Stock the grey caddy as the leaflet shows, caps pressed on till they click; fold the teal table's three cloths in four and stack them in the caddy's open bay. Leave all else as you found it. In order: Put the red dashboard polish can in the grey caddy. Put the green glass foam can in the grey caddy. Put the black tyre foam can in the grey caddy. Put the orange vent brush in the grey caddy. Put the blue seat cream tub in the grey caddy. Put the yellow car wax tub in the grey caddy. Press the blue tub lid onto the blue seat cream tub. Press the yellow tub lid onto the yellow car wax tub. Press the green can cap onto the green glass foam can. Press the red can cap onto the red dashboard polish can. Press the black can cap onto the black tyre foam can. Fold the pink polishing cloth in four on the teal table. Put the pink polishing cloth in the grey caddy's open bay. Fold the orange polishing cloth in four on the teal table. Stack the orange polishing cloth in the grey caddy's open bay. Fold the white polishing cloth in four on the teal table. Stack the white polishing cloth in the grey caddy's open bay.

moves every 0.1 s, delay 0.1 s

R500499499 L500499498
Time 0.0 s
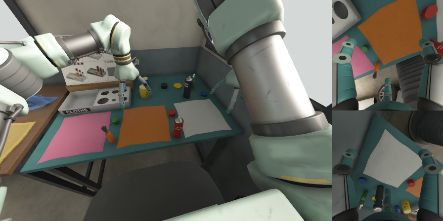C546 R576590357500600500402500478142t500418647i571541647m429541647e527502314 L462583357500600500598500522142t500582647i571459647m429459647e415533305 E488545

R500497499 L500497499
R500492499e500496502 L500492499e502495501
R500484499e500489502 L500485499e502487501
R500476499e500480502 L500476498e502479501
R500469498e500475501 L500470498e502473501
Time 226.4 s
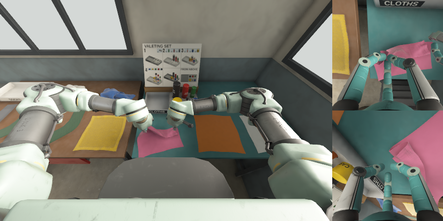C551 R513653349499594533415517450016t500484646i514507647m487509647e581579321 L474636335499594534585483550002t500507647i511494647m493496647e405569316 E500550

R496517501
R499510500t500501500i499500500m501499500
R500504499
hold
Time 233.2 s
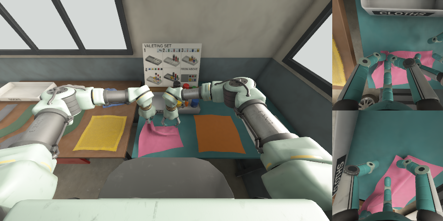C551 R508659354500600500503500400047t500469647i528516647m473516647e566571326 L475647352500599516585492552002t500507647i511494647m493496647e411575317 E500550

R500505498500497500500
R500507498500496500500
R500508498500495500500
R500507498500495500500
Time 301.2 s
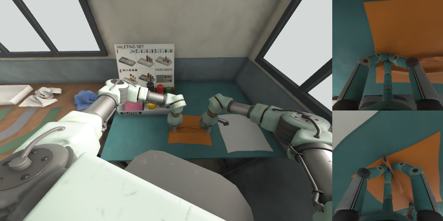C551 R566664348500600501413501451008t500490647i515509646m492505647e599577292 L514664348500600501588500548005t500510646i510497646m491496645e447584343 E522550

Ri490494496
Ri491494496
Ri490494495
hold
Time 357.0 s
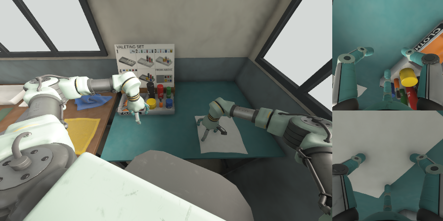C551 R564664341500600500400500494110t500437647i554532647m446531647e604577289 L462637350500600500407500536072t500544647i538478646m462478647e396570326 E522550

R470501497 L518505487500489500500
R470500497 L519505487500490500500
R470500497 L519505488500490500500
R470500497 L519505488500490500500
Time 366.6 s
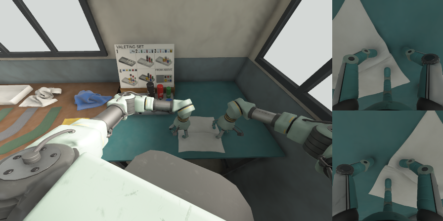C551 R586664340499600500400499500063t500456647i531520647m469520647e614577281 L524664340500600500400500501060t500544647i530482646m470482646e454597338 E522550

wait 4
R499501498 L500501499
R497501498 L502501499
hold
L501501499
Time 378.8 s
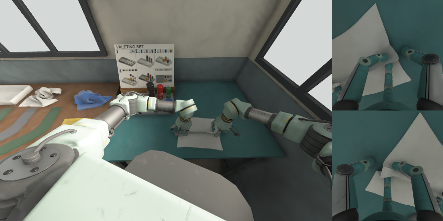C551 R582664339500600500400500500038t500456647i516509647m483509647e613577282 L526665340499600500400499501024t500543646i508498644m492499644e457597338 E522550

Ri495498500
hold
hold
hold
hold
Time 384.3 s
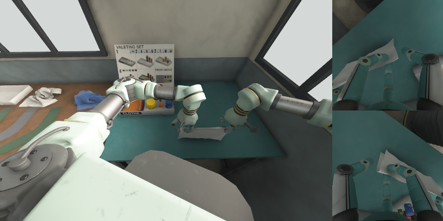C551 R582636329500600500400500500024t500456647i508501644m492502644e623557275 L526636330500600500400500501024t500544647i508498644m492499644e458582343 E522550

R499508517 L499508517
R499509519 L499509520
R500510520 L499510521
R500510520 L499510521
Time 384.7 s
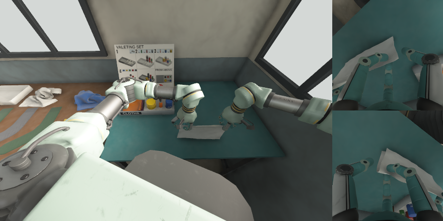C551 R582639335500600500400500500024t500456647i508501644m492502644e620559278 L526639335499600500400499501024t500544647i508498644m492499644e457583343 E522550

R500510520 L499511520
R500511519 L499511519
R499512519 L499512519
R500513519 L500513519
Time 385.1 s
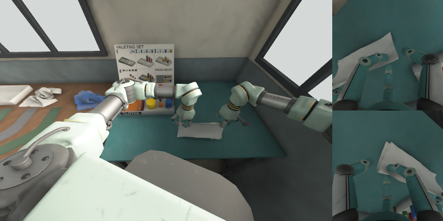C551 R582643341500600499400500500024t500456647i508501644m492502644e615562282 L526643342499600500400499501024t500544647i508498644m492499644e456584343 E522550

R499514518 L500514518
R500514517 L500515517
R499515517 L499515517
R500515516 L499515517
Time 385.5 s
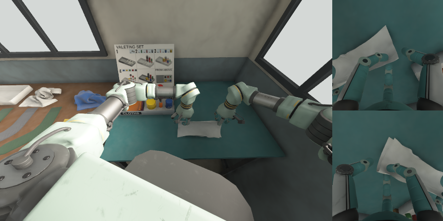C551 R582648348500600500400500500024t500456647i508501644m492502644e610566286 L526648348499600499400499501024t500544647i508498644m492499644e456586342 E522550

R500516516 L499515517
R500515516 L500516516
R500516516 L500516516
R500516516 L500516515
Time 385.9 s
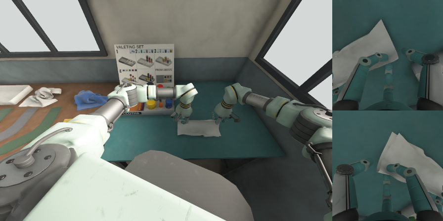C551 R582653353500600500400500500024t500456647i508501644m492502644e605570289 L526653354499600500400499501024t500544647i508498644m492499644e457588341 E522550

R500516515 L499516515
R500515513 L499515513
R499512511 L499513511
R499509508 L500509509
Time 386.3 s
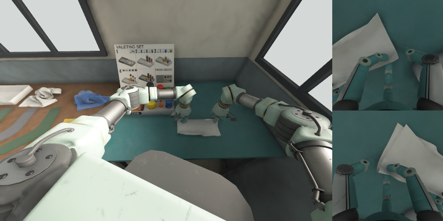C551 R582659359500600499400500500024t500456647i508501644m492502644e597575293 L526659359499600499400499501024t500544647i508498644m492499644e459590340 E522550

R500506505 L500506506
L500503503
hold
hold
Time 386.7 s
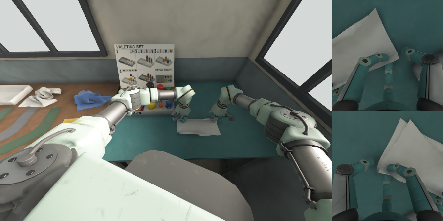C551 R582661361500600500400500500024t500456647i508501644m492502644e593578295 L526661361500600500400500501024t500544647i508498644m492499644e460591340 E522550

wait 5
R500498497
hold
hold
hold
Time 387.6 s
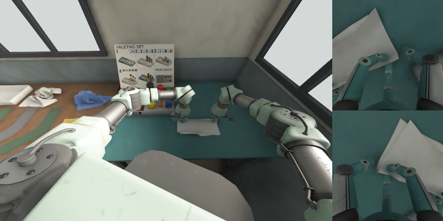C551 R582661361500600500400500500024t500456647i508501644m492502644e593578295 L526662361500600500400500501024t500544647i508498644m492499644e460592340 E522550

R500499499 L499499502
R500499501 L499499505
R500500503 L500499510
R500500505 L500499513
R500500505 L500500514
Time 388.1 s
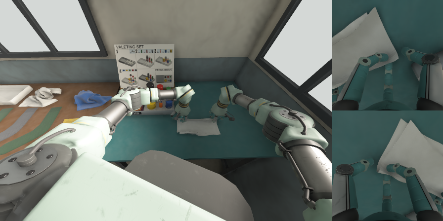C551 R582662362500600500400500500024t500456647i508501644m492502644e591578295 L526662363500600500400500501024t500544647i508498644m492499644e461591340 E522550

R500499504 L500500512
R499499503 L500500509
L500499506
hold
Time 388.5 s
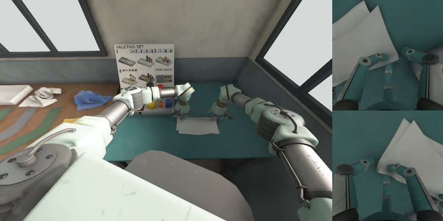C551 R582662364500600500400500500024t500456647i508501644m492502644e587579297 L527662367500600500400500501024t500544647i508498644m492499644e463591339 E522550

R500498498
hold
hold
hold
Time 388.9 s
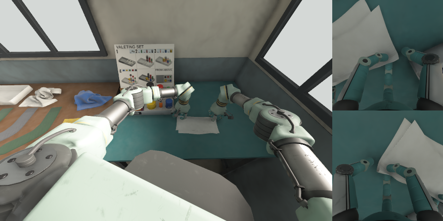C551 R582662364500600500400500500024t500456647i508501644m492502644e586579297 L527662368500600500400500501024t500544647i508498644m492499644e463591340 E522550

hold
hold
hold
R500497496
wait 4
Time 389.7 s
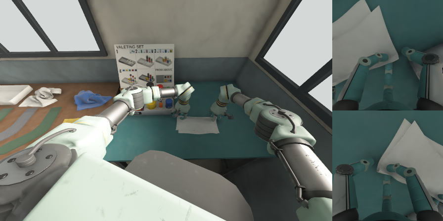C551 R582662364500600500400500500024t500456647i508501644m492502644e587579297 L527662368500600500400500501024t500544647i508498644m492499644e463591340 E522550

Lt500518500i505494500m495494500
Lt500512501
Lt500510501i506494500m494494500
Lt500505501i509494501m492494501
Lt500506501i510494502m491494502
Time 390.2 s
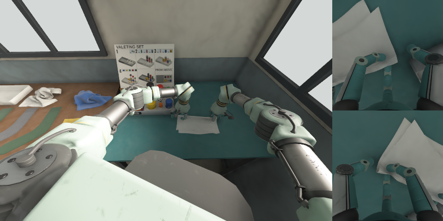C551 R582662364500600500400500500024t500456647i508501644m492501644e587579297 L527662368499600500400500501041t500557647i513493644m488493644e463591340 E522550

Lt500506501i510494502m490494502
Lt500506501i511494502m489494502
Lt500506500i510494501m490494501
Lt500507500i510494501m490494501
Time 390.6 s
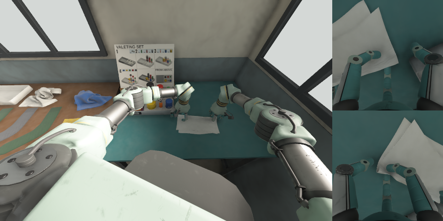C551 R582662364500600500400500500024t500456647i508501644m492501644e587579297 L527662368500600500400500501064t500565649i524486646m477486646e463591340 E522550

Lt500507499i510494500m490494500
Lt500507499m491496500
Lt500507499
Lt500506499m497499500
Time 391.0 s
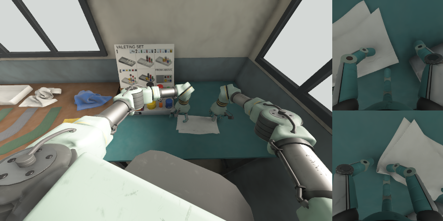C551 R582662364500600500400500500024t500456647i508501644m492501644e587579297 L527662368500600500400500501087t500573648i536479647m465480647e463591340 E522550

Lt500506499m499499500
Lt500506498
Rt500507500i527520502m473520502 L500493499t500505499
Rt500499500i536526501m460528500 L500484499
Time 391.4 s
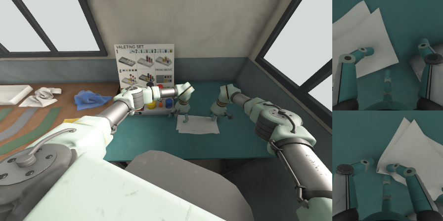C551 R582662364500600500400500500024t500456647i508501644m492501644e587579297 L527662368500600500400500501096t500582647i537478647m463479647e463591340 E522550

Rt500489500i541527500m456528499 L501473499500501500500
Rt500483500i527516499m474515499 L502465498500503500500
R499495497t500487500i513506500m490505500 L504466497500507500500
R499490498i504501501m499500501 L506475495500512500500
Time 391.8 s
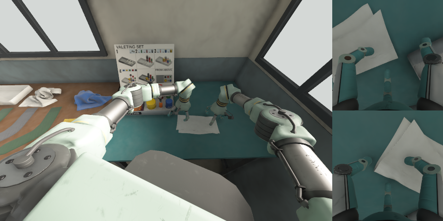C551 R582662364500600500400500500086t500451647i543526646m454528645e587579297 L527657368500600500400500502098t500585646i537478647m463479647e463587341 E522550

R500482499 L508485493500517500500
R500474500m501499501 L510492491500519500500
R502469499 L512495491500520500500
R505467497 L513497490500520500500
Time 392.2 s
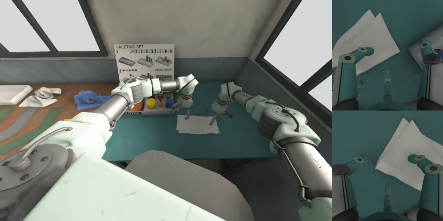C551 R582658365500600500400500500101t500442647i551529647m450530646e588576297 L529650367500600500402500518098t500585646i537478647m463479647e464582342 E522550

R510470492 L514498490500520500500
R516474488 L514499490500520500500
R521479484 L513499492500520500500
R524482482 L511499493500520500500
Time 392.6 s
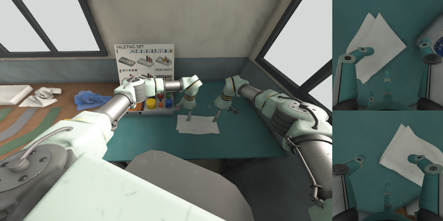C551 R585649364500600500400500500100t500442647i551529647m450529647e594570296 L534649364500600500408500540098t500585646i537478647m463479647e467581342 E522550

R524484481 L508500495500520500500
R524484481 L506500496500520500500
R523485480500501500500 L506501496500520500500
R523486479 L507501496500519500500
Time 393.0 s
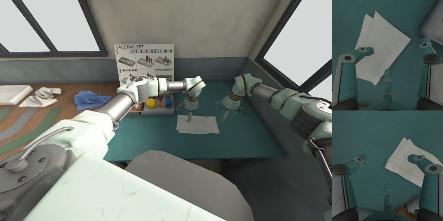C551 R592644359500600500400500500100t500442647i551529647m450529647e604565291 L537650363499600500418500557098t500585646i537478647m463479647e470580342 E522550

R522488477500502500500 L509501496500519499500
R522490475500502500500 L510501496500519499500
R521491474500503500500 L510501496500520500500
R521492474500503500500 L510501495500520500500
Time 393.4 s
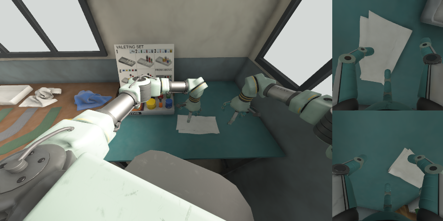C551 R599640353500600500400500501100t500442647i551529647m450529647e613562284 L539650362500600500432500574098t500585646i537478647m463479647e473579342 E522550

R520492474500503500500 L509501496500520500500
R520492473500503500500 L509502496500520500500
R518492475500503500500 L509502496500520500500
R516493477 L509502496500520500500
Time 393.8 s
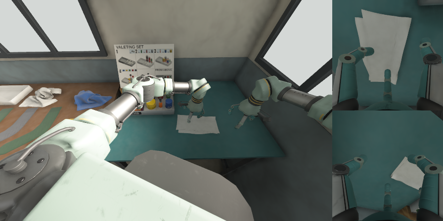C551 R607638344500600501400500505100t500442647i551529647m450529647e621560276 L543651361500600500453500588098t500585646i537478647m463479647e477579341 E522550

R513494482499502500500 L510501495500520499500
R510495486 L510502495500520499500
R506496491 L509502496500520500500
L509502496500520500500
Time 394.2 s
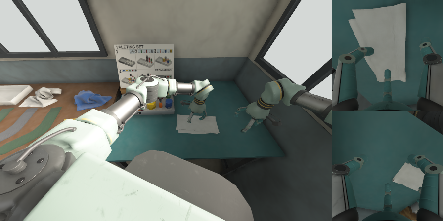C551 R612636338500600500400500507100t500442647i551529647m450529647e626558270 L546652360500600499471500596098t500585646i537478647m463479647e480578340 E522550

R500498497 L509501496500519500500
L508501496500517499500
L506500497501514500500
L504500497500510500500
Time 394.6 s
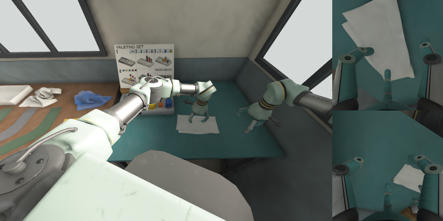C551 R613636337500600500400500508100t500442647i551529647m450529647e627558269 L550653359500600499496501600098t500585646i537478647m463479647e484578338 E522550

L502499498500507500500
L500499499
hold
hold
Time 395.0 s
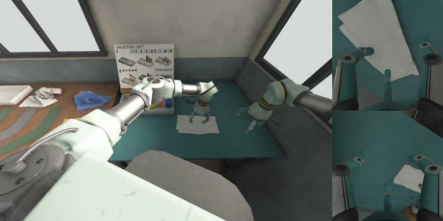C551 R613636337500600500400500508100t500442647i551529647m450529647e627558269 L552654358499600500505501600098t500585646i537478647m463479647e486578338 E522550

hold
hold
hold
R497499501 L497498499
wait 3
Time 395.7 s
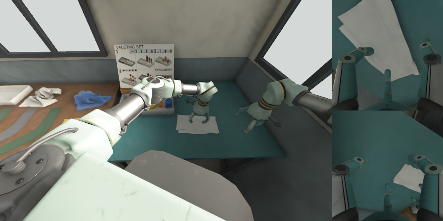C551 R613636337500600500400500508100t500442647i551529647m450529647e626558270 L551654358500600499506501600098t500585646i537478647m463479647e486578338 E522550

hold
L500504501
L502508503
L503513504
L504514505
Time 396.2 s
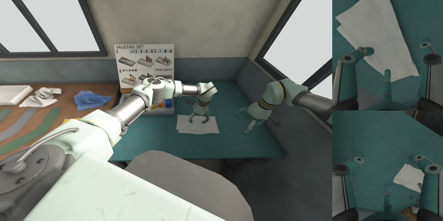C551 R613636337500600500400500508100t500442647i551529647m450529647e626558270 L552655359500600499506501600098t500585646i537478647m463479647e487578337 E522550

L503514505500501500500
L503514505
L502512503
L500512501
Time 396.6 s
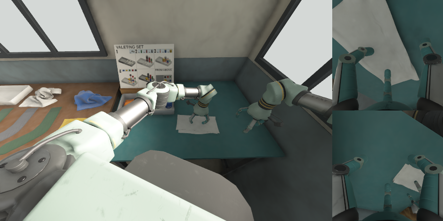C551 R613636337500600500400500508100t500442647i551529647m450529647e626558270 L554660361499600499506501600098t500585646i537478647m463479647e491581335 E522550

L499510499
L498508499
L498505499
L498504499
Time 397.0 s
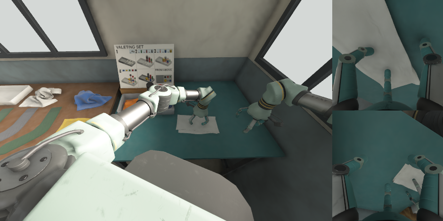C551 R613636337500600500400500508100t500442647i551529647m450529647e626558270 L554664362499600499507501600098t500585646i537478647m463479647e493584333 E522550

hold
hold
hold
L498502499501500500500i492505501m508505501
Lt500499500
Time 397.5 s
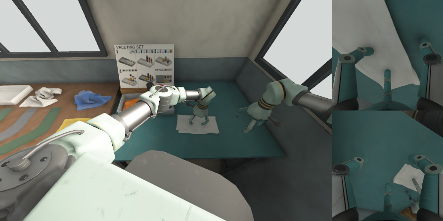C551 R613636337500600500400500508100t500442647i551529647m450529647e626558270 L554664362500600499507501600098t500585646i538478646m463478646e493584333 E522550

Li493505500
hold
Lm502501500
Lt500501500
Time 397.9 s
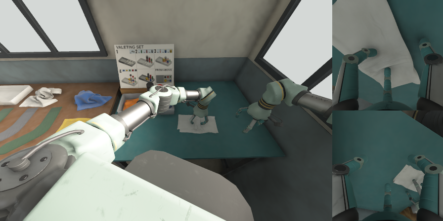C551 R613636337500600500400500508100t500442647i551529647m450529647e626558270 L554664362500600500507500600088t500584646i531482647m469482647e493584333 E522550

Lm501501500
hold
Li499500500
hold
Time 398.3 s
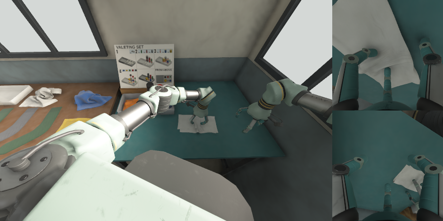C551 R613636337500600500400500508100t500442647i551529647m450529647e626558270 L554664362500600500507500600087t500585646i531483646m470482646e493584333 E522550

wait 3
Li492504501m508505501
hold
Li492505500m508505500
Li494504500m505503500
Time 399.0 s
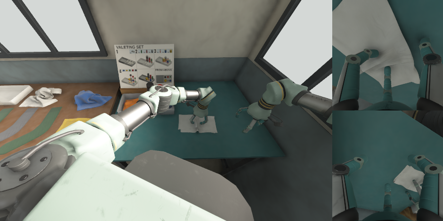C551 R613636337500600500400500508100t500442647i551529647m450529647e626558270 L554664362500600500507500600080t500585646i526485647m475485647e493584333 E522550

Li496502500m503502500
hold
hold
hold
hold
